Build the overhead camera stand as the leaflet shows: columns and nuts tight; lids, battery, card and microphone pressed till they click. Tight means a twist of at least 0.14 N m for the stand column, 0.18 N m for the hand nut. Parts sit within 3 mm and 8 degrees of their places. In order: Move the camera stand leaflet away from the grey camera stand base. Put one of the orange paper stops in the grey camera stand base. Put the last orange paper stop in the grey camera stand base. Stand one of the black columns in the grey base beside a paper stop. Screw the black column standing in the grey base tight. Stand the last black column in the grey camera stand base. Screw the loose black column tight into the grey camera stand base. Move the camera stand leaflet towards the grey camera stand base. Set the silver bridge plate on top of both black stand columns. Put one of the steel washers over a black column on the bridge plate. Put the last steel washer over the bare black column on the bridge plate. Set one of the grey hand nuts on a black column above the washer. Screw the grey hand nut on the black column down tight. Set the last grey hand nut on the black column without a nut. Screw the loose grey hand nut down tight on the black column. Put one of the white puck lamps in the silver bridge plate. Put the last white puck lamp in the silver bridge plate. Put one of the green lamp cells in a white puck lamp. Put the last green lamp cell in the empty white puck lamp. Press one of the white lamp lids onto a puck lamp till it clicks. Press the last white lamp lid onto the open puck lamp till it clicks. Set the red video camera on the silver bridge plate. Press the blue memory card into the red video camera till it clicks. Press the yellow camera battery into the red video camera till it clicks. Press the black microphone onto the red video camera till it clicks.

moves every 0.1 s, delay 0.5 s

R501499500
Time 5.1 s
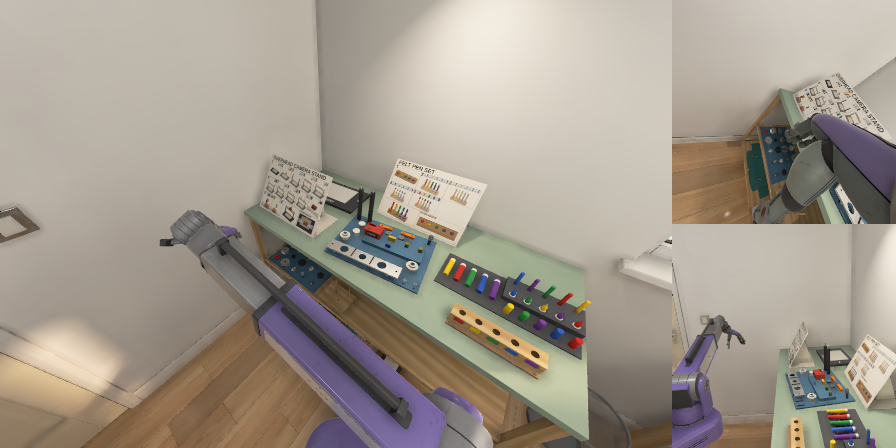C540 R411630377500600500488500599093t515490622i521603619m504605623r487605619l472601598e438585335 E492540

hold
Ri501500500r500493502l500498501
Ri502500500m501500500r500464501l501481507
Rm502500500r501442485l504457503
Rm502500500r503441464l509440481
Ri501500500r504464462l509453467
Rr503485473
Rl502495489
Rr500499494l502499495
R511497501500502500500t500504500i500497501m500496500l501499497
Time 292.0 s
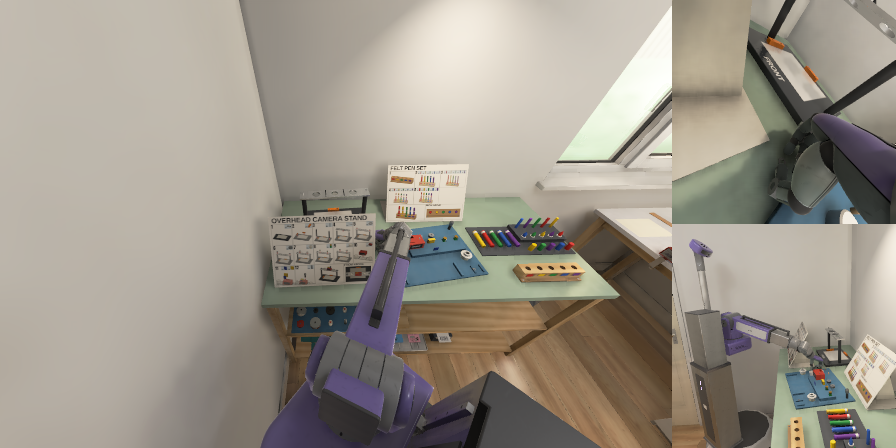C543 R546708433500600500444500583002t518532604i519563604m506536587r491531578l481533570e555651390 E451544

Ri500496500
Rt500503500i501496500
Ri500496499
R500501499t500502500i500496499
Rt500498499i500499499
Rt501501498i501497498m500499497r501499497l501499499
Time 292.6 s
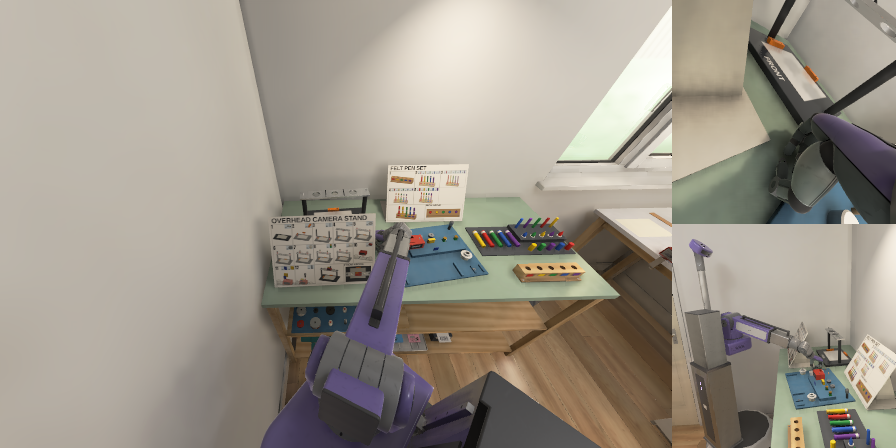C543 R546708433500600500444500583000t518535604i519560604m506536587r491531578l481533570e555651390 E451544

Rt501503498i501496498m500498496r501499496l502499496
R499501499m500498496r501499496
Rt500504498i501495498m500498496r500499496l502500496
Rm500498496r500499496l502500496
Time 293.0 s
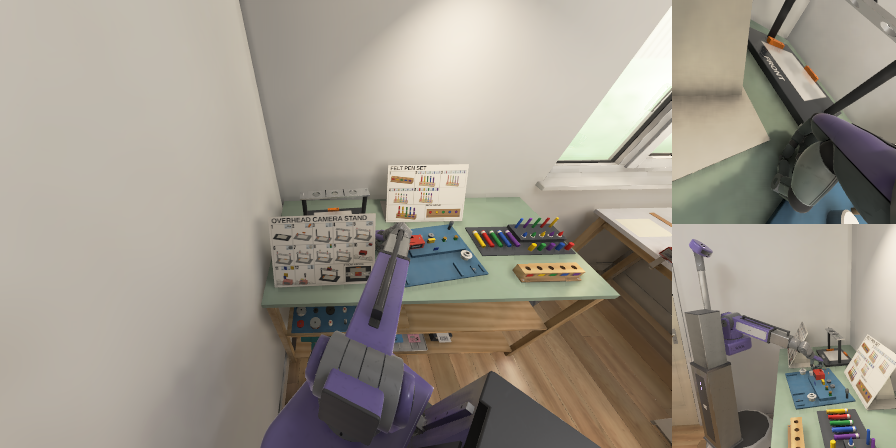C543 R546708433500600500444500583000t517538604i519557604m506536587r491531578l481533570e555651390 E451544

Rm501499496r500499496l501499496
Rm501499496r500499496l501499496
Rm500499496r500499496l500499496
Rm500499496r500499496
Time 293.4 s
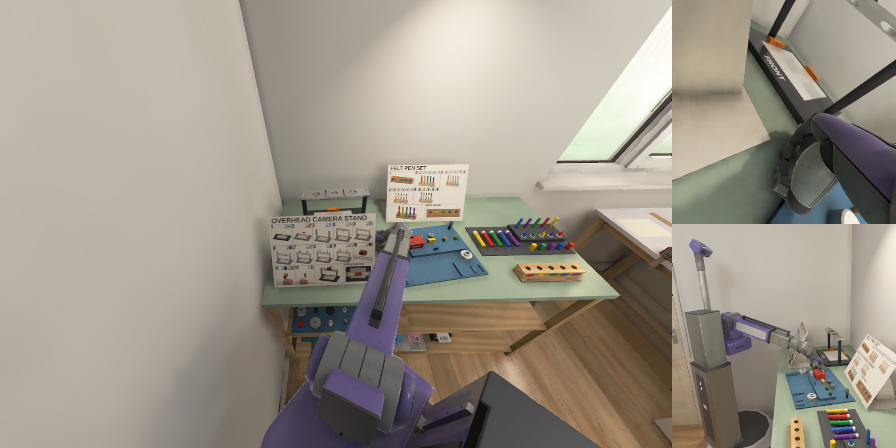C543 R546708433500600500444500583000t518538603i520557603m506534583r492530575l482532567e555651390 E451544

Rm500499496r500499496l500500498
R500498500
R502491500m500500497r500500497l501501498
R505481500
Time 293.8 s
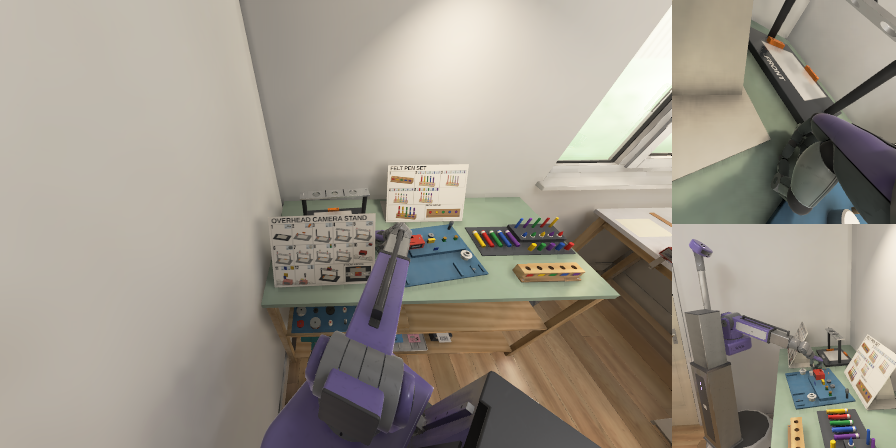C543 R546708433500600500444500583000t518538603i520557603m507533579r492529571l483531562e555651390 E451544

R509467501
R513455503500501500500m500501498r500501498
R510447506
R503444510
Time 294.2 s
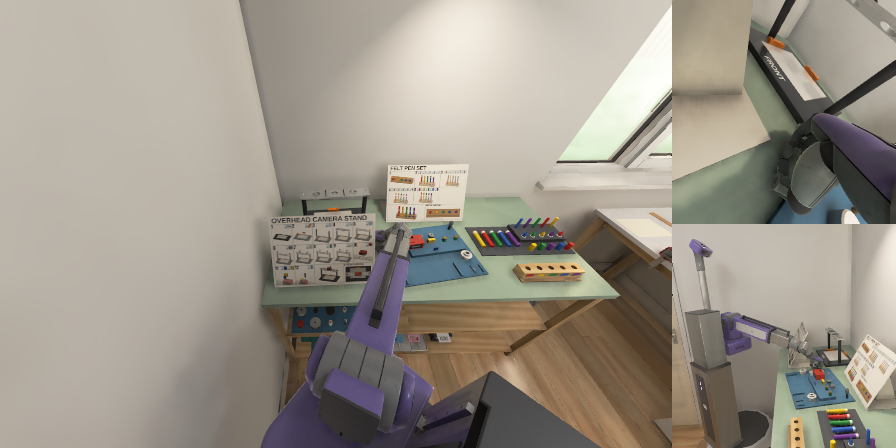C543 R546708433500600500444500583000t518538604i520557604m507532574r492528567l483530558e555651390 E451544

R491446514500501500500
R479449518
R468455520500501500500
R461461522500502500500
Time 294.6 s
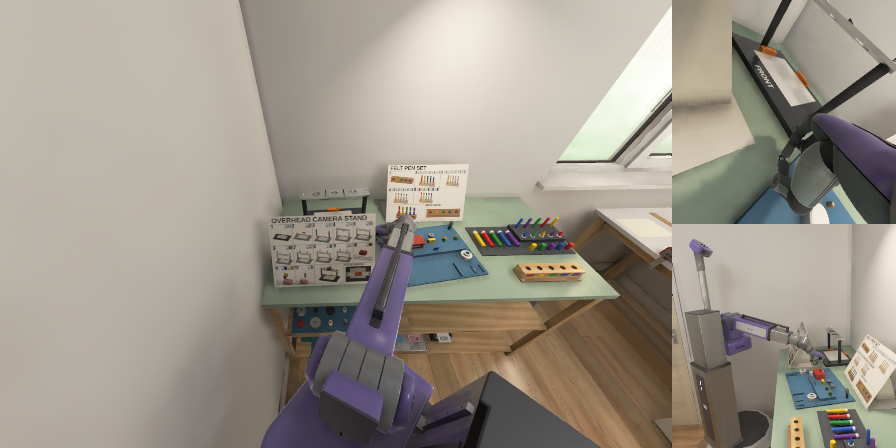C543 R549696433500600500444500583000t518538604i520556604m507532571r492528565l484531556e558641390 E451544

R456468522
R453473523
R451476522501501501500
R449477522501502501500
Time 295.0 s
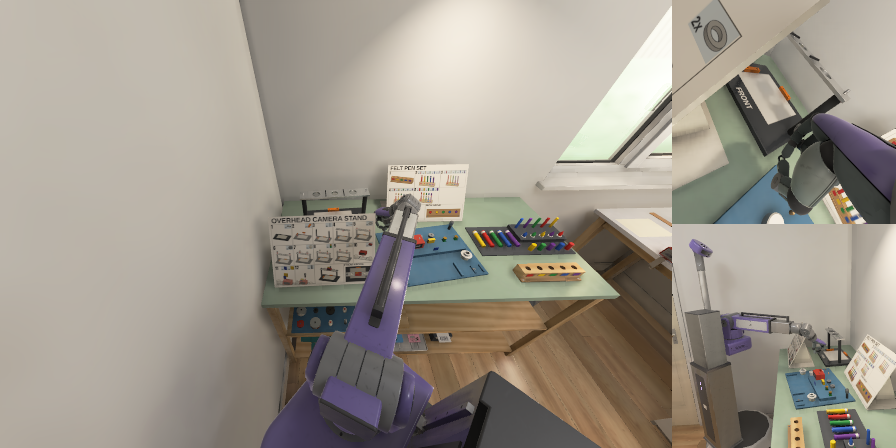C543 R547674439500600500445500584000t518538604i520556604m507533570r493529565l484531556e556623394 E451544

R448478520
R447480519500501500500
R446482516500501500500
R444485513
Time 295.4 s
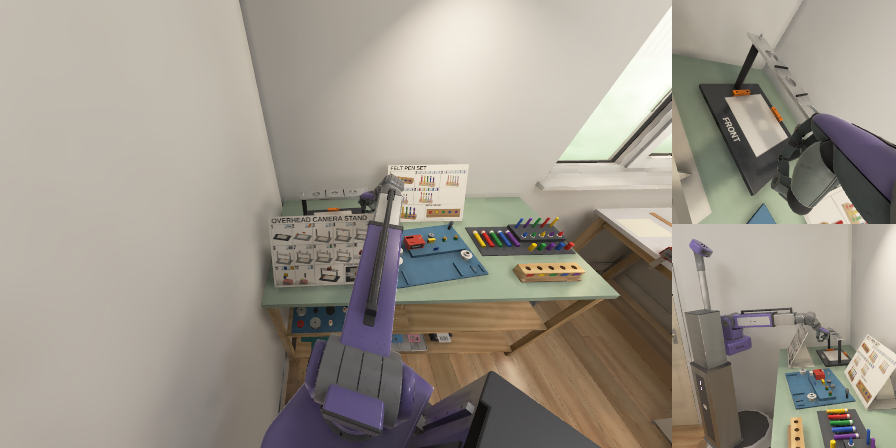C543 R530660448501600499447501585000t518538604i520556604m507533570r493529565l484531556e541611402 E451544

R443489509501501501500
R443493506
R442497504
R443499506
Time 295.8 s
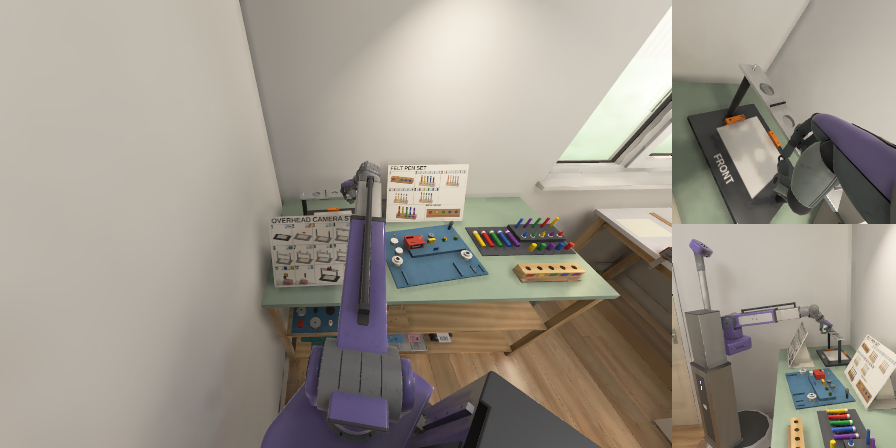C543 R509652456500600499449501586000t518538604i520556604m507533570r493529565l484531556e524604410 E451544

R450501513500501500500
R459502520
R472503520
R483503515
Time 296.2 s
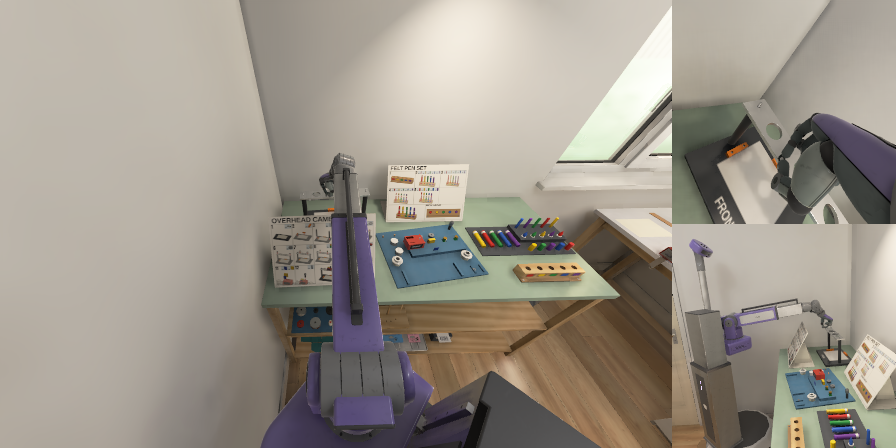C543 R486647461500600500450501587000t518538604i520556604m507533570r493529565l484531556e504600414 E451544

R493502508501500501500
hold
hold
hold
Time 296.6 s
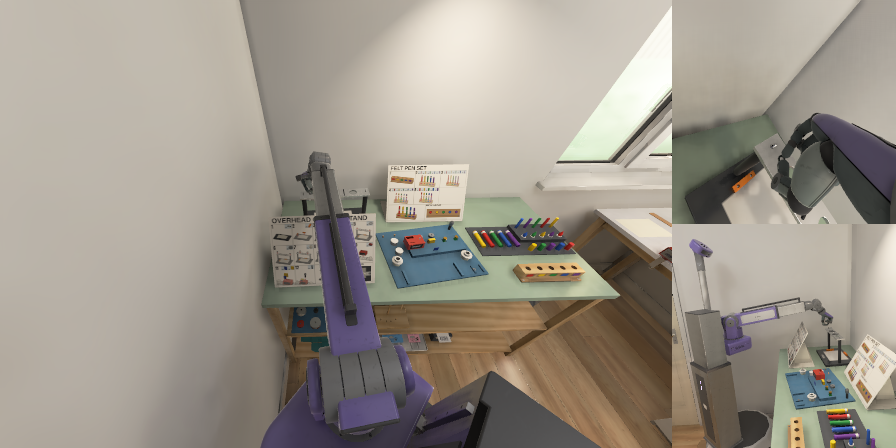C544 R468654464501600499451501587000t518538604i520556604m507533570r493529565l484531556e489606417 E451544

hold
hold
R501499499
hold
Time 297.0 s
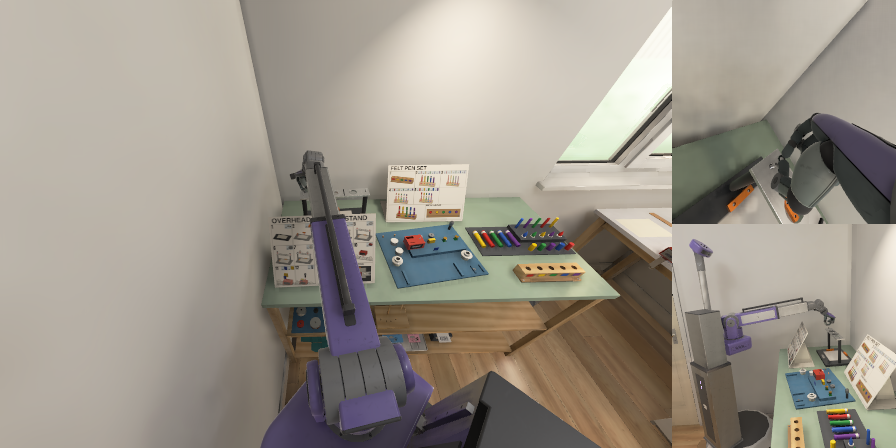C544 R464655468500600500451500587000t518538604i520556604m507533570r493529565l484531556e485607421 E451544

hold
R501499499
hold
hold
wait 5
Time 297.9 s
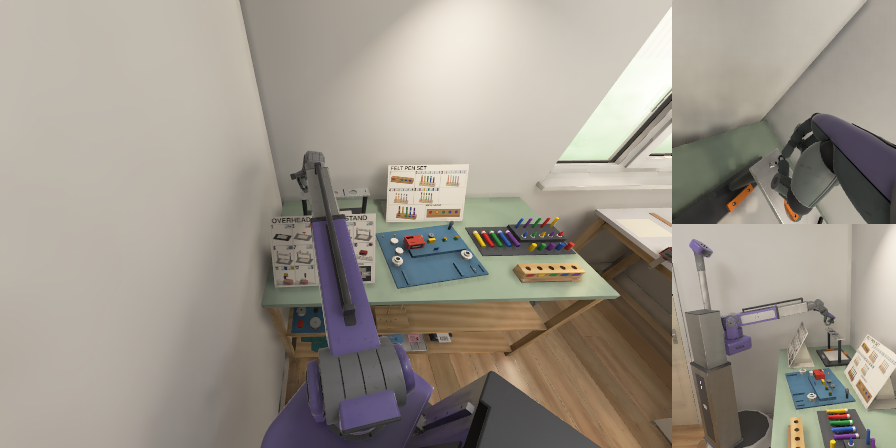C544 R464655468500600500451500587000t518538604i520556604m507533570r493529565l484531556e485607421 E451544

hold
R500500499
R500502499
R500504499
R501505499
R501505499
R501504500
R500502500
R500502499
hold
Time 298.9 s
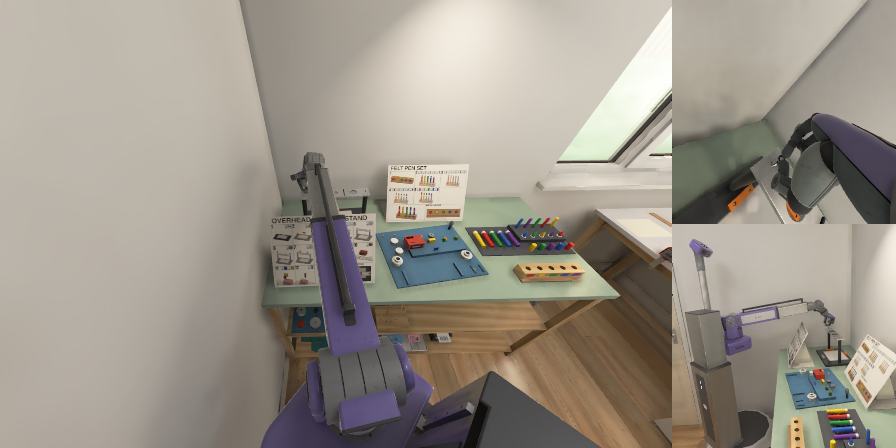C544 R464656468500600500451500587000t518538604i520556604m507533570r493529565l484531556e485608421 E451544

R500501499
R500501500
R501503500
R501504499
